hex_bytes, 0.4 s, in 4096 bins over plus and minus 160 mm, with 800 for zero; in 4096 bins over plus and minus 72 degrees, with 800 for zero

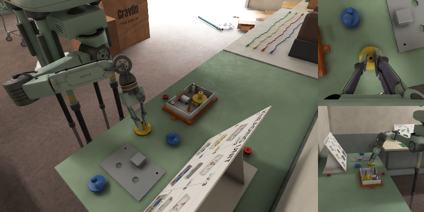R -89 584 563, 23 92 -32, -81 0 -58, 18. Base. Camera 622, -2 66 75, 100 3 0

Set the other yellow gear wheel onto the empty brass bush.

8347F5773800800800EB3800800800
